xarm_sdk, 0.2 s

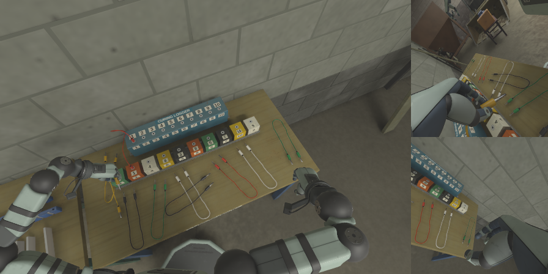R 390 -381 1234, 0 0 -100, 100 0 0, 15, tips 13 20 104, 12 59 106, 5 36 62, -8 34 55. L 427 262 1113, 2 -1 -100, -26 96 -1, 2, tips 15 -29 104, 14 -50 104, 6 -37 53, -9 -36 46. Base. Camera 201 -151 1915, 46 8 -89, 5 -100 -6
right.set_servo_cartesian([390.3, -380.8, 1233.8, -179.9, 0.0, 90.0])
right.set_gripper_position(163)
right.move_thumb(12.6, 19.7, 104.2)
right.move_index(12.4, 59.0, 105.7)
right.move_middle(5.2, 36.5, 62.1)
right.move_ring(-8.4, 33.9, 55.4)
left.set_servo_cartesian([426.7, 262.4, 1113.2, -179.2, 1.0, -164.7])
left.set_gripper_position(20)
left.move_thumb(15.1, -28.9, 104.0)
left.move_index(14.1, -49.5, 104.2)
left.move_middle(5.7, -37.4, 52.9)
left.move_ring(-9.1, -36.0, 46.5)
base.move(0.0, 0.0, 0.0)

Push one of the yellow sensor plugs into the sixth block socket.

right.set_servo_cartesian([390.5, -380.6, 1234.0, -179.9, -0.1, 90.0])
right.set_gripper_position(161)
right.move_thumb(12.0, 20.0, 105.0)
right.move_index(12.2, 59.2, 105.7)
right.move_middle(5.1, 36.5, 62.3)
right.move_ring(-8.4, 33.9, 55.5)
left.set_servo_cartesian([430.8, 230.3, 1157.0, -178.8, 14.1, -164.3])
left.set_gripper_position(0)
left.move_thumb(16.0, -47.9, 96.5)
left.move_index(16.6, -31.5, 96.7)
left.move_ring(-8.6, -35.7, 46.8)
base.move(0.0, 0.1, 0.0)
